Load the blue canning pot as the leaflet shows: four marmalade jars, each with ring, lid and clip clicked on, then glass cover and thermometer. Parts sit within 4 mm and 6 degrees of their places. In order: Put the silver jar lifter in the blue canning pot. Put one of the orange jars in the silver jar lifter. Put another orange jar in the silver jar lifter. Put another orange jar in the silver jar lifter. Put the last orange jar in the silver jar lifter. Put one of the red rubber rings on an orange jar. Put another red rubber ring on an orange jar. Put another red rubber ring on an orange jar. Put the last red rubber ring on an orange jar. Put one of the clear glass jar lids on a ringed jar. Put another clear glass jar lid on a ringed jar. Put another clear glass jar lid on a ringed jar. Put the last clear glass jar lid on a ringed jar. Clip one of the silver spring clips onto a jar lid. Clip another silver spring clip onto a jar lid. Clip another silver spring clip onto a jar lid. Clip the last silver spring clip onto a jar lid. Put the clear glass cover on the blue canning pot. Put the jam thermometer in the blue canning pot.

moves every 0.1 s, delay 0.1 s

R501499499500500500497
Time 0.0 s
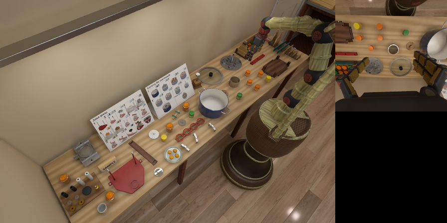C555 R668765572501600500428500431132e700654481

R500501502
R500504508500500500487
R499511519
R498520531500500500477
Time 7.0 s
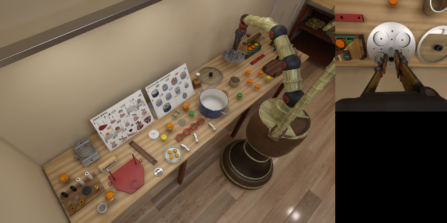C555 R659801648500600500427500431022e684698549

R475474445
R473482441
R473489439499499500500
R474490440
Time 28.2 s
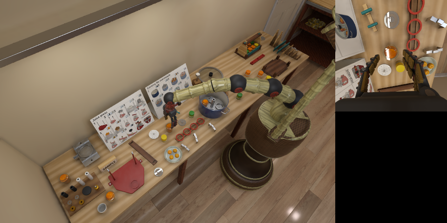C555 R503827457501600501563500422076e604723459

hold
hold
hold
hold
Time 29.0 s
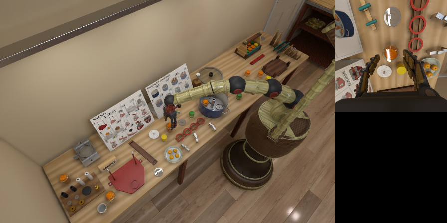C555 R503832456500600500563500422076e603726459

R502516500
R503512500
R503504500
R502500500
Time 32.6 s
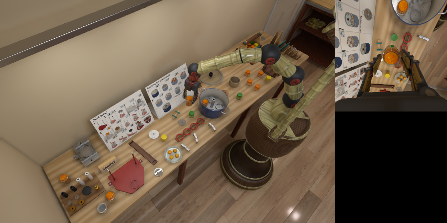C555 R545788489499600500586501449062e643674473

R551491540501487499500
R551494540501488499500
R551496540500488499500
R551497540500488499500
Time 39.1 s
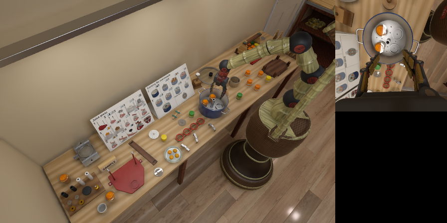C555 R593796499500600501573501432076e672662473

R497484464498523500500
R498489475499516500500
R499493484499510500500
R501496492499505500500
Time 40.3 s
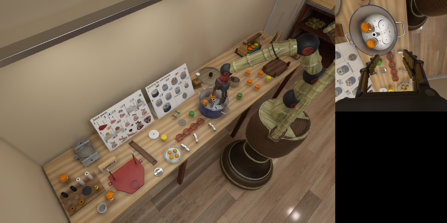C555 R590791485500600500552500415076e673660467

B501518500
B501521500
B501525500
B501529500
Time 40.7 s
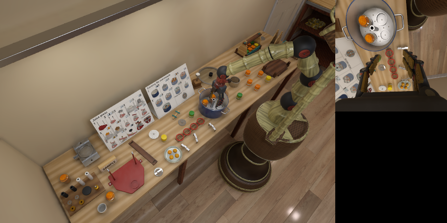C555 R583791479500600500552500415076e666660461

B502532500
B502536500
B502539499
B502542499
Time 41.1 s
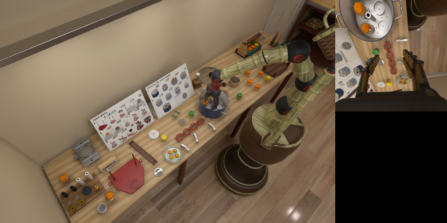C555 R569791468500600500552500414076e655660451

B502545500
B502549500
B503551500
B503553500
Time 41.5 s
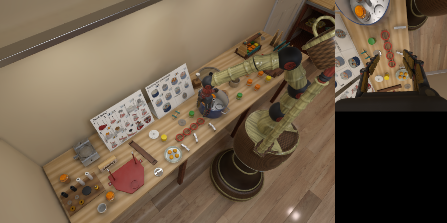C555 R555791456500600500552500414076e639660438

B503556500
B503558500
B503559500
B503561499
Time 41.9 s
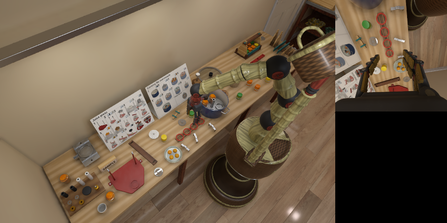C555 R534791438500600500552500414076e620660422

B503563499
B503564500
B504565500
B504565500
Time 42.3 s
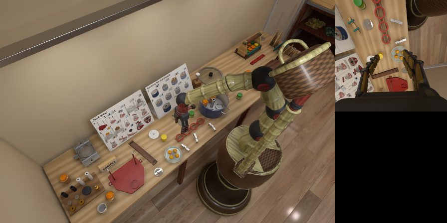C555 R515791422500600500552500414076e599660404

B503566500
B503566500
B503566499
B503566499
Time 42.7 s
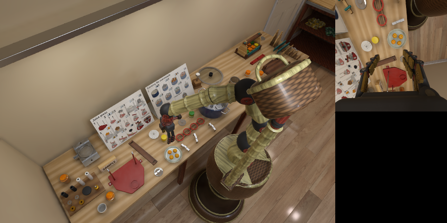C555 R493791404500600500552500414076e577660385

B504566500
B504565500
B503563500
B503562500
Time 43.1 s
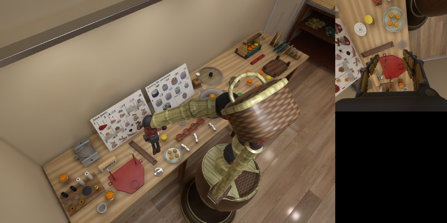C555 R472791386500600500551500414076e556660367

B503561499
B503559499
R501499500 B503557500
B503556500
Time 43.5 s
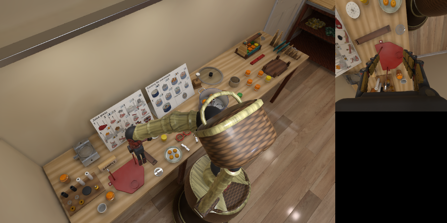C555 R452791369500600500551500414076e536660350

B503553500
B503550500
B502548500
B502545500
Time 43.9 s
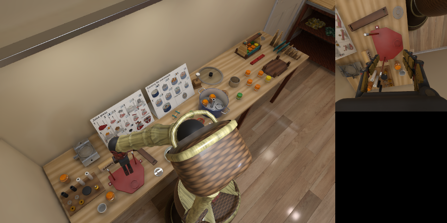C555 R435791355500600500551500414076e519660336

B502542500
B502538499
B502535499
B502532500
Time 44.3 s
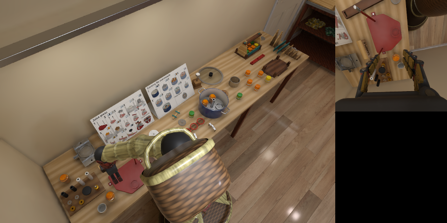C555 R422791344500600500551500414076e506660325

B501528500
B501524500
B501521500
B501517500
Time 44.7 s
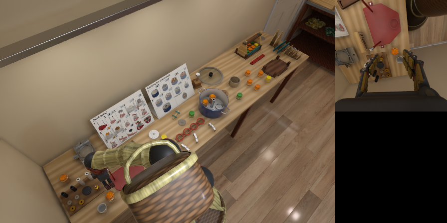C555 R414791337500600500551500414076e498660318

B501513500
B501509500
B500505500
hold
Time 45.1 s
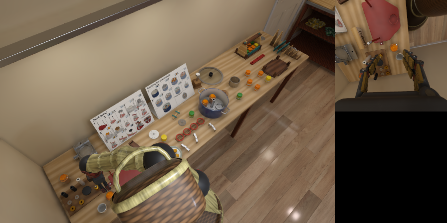C555 R410791334500600500551500414076e494660315

hold
hold
hold
R499500493
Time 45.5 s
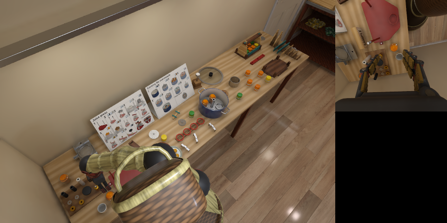C555 R411791334500600500551500414076e494660315

R498504487
R497518485
R497535487
R499550493
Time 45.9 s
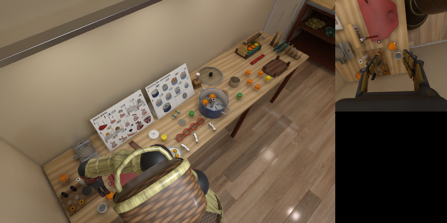C555 R409800328500600501551500414076e488663314

R501558499
R502556501
R502547501
R502532500
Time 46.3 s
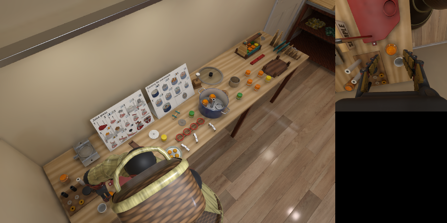C555 R409823328501600500551500414076e474672317

R502519500
R502508500
hold
hold
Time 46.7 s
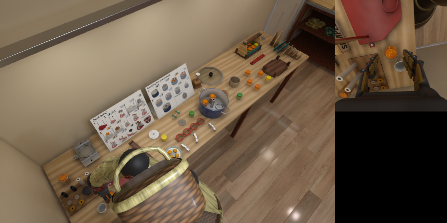C555 R409829328500600500551500414076e471675317

hold
R501504500
R501510499
R501515499
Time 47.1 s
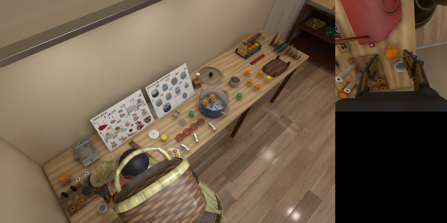C555 R409831328500600500551500414076e469676318

R501517500
R502516500
R502512500
R501505500
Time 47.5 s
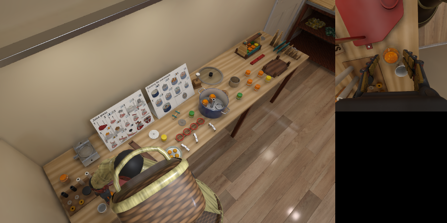C555 R409839328500600500551500414076e465681318

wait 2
R502498500500500500460
R502498500500500500460
R501499500500500500460
hold
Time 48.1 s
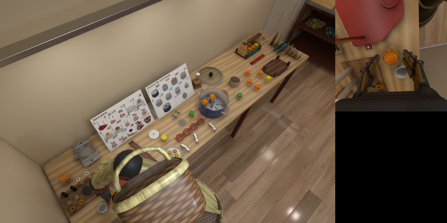C555 R409839328500600500551500414076e464681318

hold
R502498500500500500460
R502498500500500500460
R502498500500500500490
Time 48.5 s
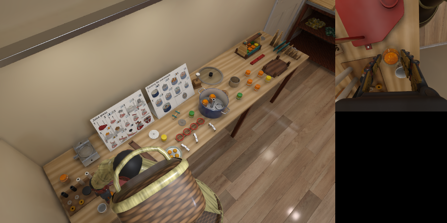C555 R409839328500600500551500414062e464681318

R501498500500500501490
R501498500500500501490
hold
R501498500
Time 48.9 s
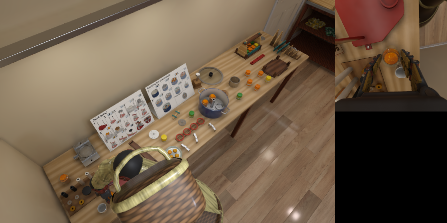C555 R409839328500600500551500414062e464681318

R501498500500500500500
hold
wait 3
R501490500
R501480500
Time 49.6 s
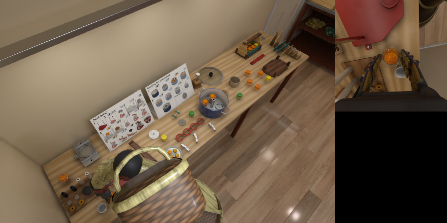C555 R409838328500600500551500414062e465680318

R501464500
R502450500
R502438500
R504433502
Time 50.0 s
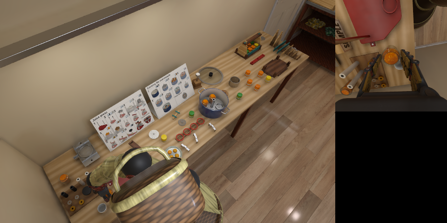C555 R409815328499600500551501414062e478670316

R512436510500504499500
R524445521500508499500
R537464534500512500500
R547481543500516500500
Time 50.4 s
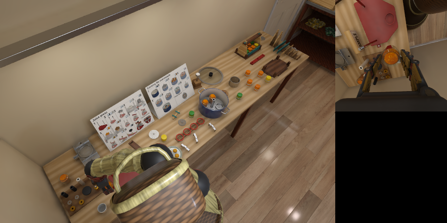C555 R418797336499600500542500409062e497660316

R551492546500518499500
R551494546501518499500
R551495546501517498500
R552495546501517498500
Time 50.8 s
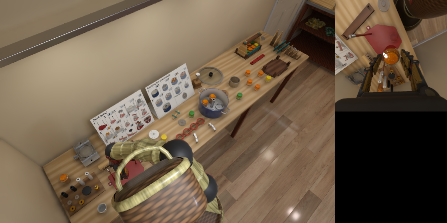C555 R439795356499600499517499401062e510658317

R552495547501518499500
R552495547501518499500
R552495546501517499500
R552495546502517498500
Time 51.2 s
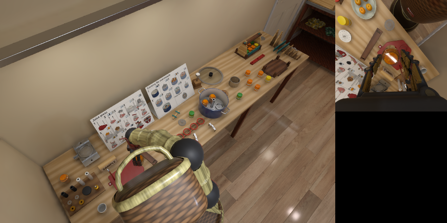C555 R461793376498600499491499400062e517657318

R552495547501517498500
R551495547501518498500
R552495547501518499500
R552495546501517499500
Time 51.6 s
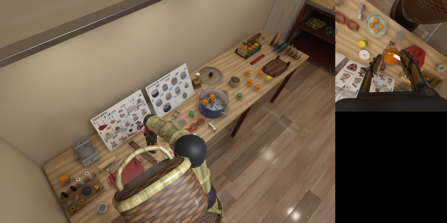C555 R483792396499600499466499406062e519657323

R552494546501517498500
R552494547501517498500
R551495546501518498500
R551496546501518499500
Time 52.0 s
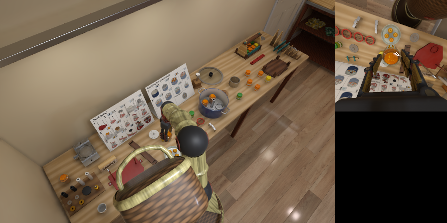C555 R505790416499600499443498418062e522658334

R552495546501517499500
R552494546501517499500
R551494545501518498500
R551495545501517498500
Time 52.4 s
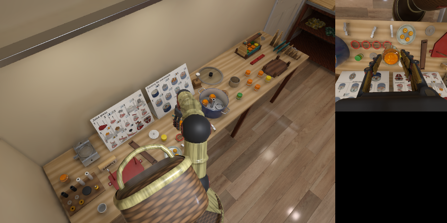C555 R526789436499600499423498436061e527662348

R551495545501517499500
R550494545501517499500
R550495545501517499500
R551494545501518499500
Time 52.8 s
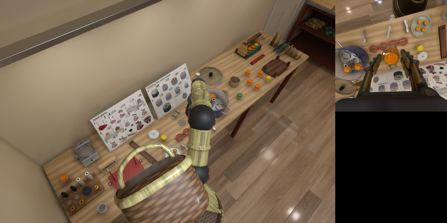C555 R548787456499600499410499457061e535669364

R551495545501518499500
R551495545501517499500
R550496544501517499500
R550496544502517499500
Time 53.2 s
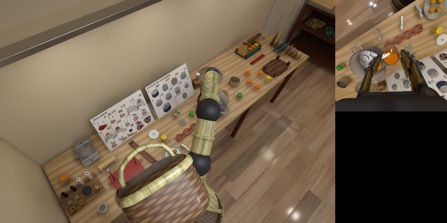C555 R570786475499600499402499482061e545681380

R550500544502518499500
R548507542501518499500
R539526534501514499500
R527545524501508499500
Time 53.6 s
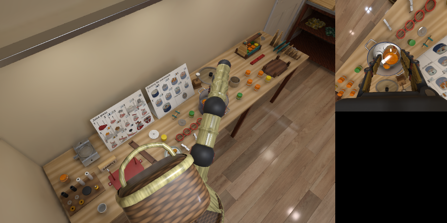C555 R590791494499600499400499506061e557701396

R513559511501504499500
R504562502
R500559498
R500552498
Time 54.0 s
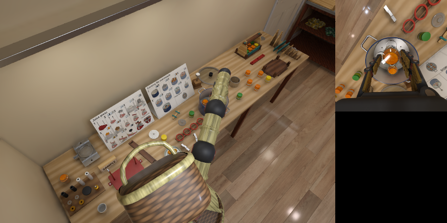C555 R593818497500600499401500510062e560715402

R500537498
R500522498
R500507499
hold
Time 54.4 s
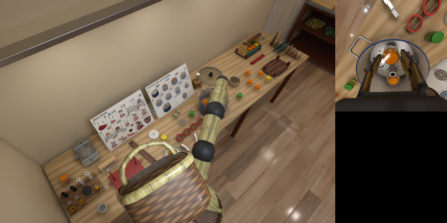C555 R593830497500600500400500510062e561720404

R499497498
hold
R500498498
hold
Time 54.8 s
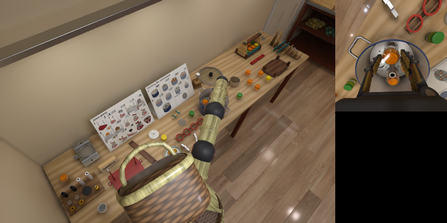C555 R593830497500600500400500510062e561720404

R499497497
hold
R499497497
hold
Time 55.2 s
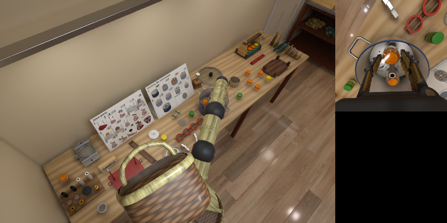C555 R593830496500600500400500510062e560720404

hold
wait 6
R499497498
hold
hold
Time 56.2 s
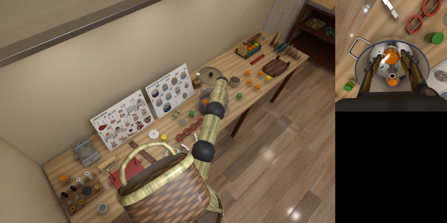C555 R593830496500600500400500510062e560720404

R500496499
hold
R500497498
R499499497
R499500498
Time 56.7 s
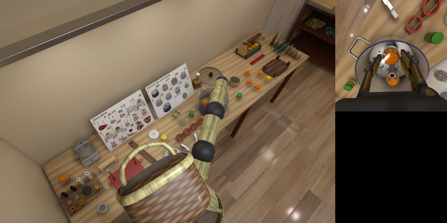C555 R593830496500600500400500510061e560720404

R500501498
R500501498
R500502498
R500502498
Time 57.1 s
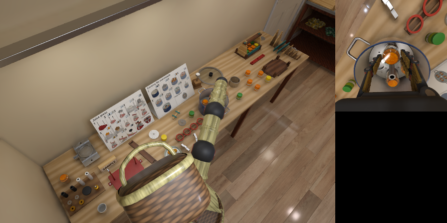C555 R593832496500600500400500510061e560721404

R500502498
R500501499
R500502499
R500502498
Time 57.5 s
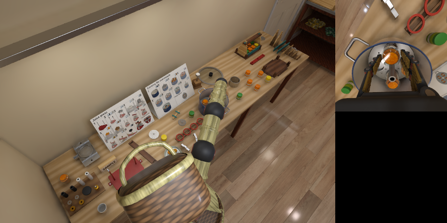C555 R593834496500600500400500510061e561722405

R499502498
R499502498
R500502498
R500502498
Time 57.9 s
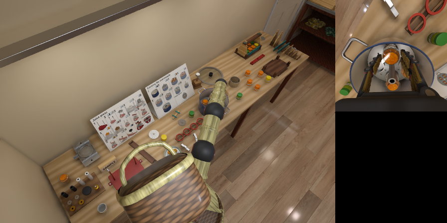C555 R593836496500600500400500510061e561723405

hold
hold
hold
R500498499500500500514
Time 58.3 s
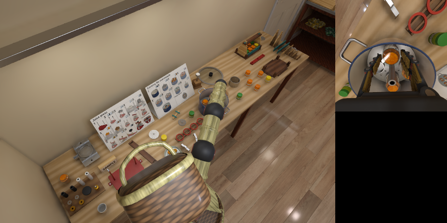C555 R593837496500600500400500510061e561723405

hold
hold
hold
hold
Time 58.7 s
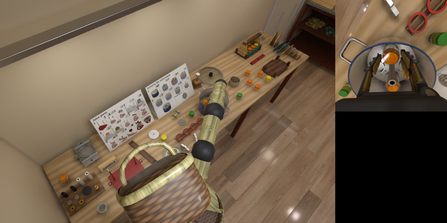C555 R593837496500600500400500510067e561724406

hold
hold
hold
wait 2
R500490498
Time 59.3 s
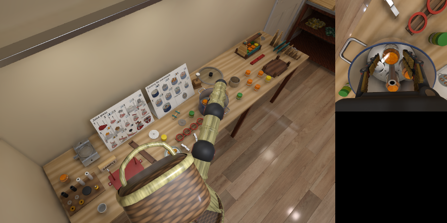C555 R593837496500600500400500510076e561724406

R500479498
R500461498
R498447496
R488438492501499500500
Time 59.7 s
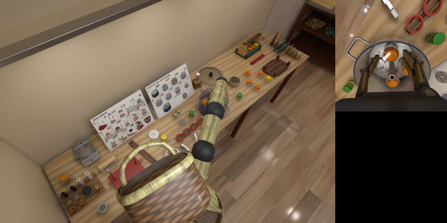C555 R593826496500600500400500510076e560715402

R475442485500498500500
R458460477500497500500
R444481470499495500500
R438494466499494500500
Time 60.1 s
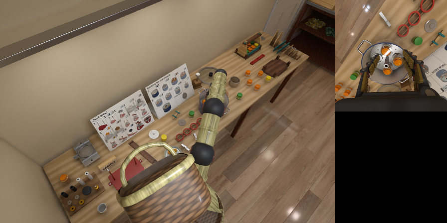C555 R579806489500600501400500506076e550696392

R437497466499495501500
R437499465499495501500
R437499465499495501500
R437499465499495501500
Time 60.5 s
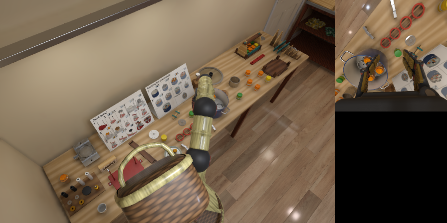C555 R552806475501600501400501498076e536683382

R437499466499495501500
R437499466499494501500
R437499465499494501500
R437499465500495501500
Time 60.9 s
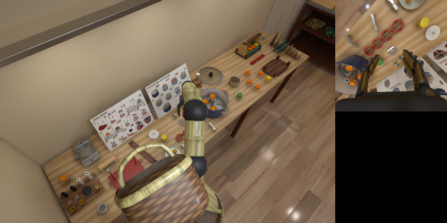C555 R525806460501600500401501490076e524676372

R437499466500495501500
R437499466499495501500
R436499466499495501500
R436499465499495501500
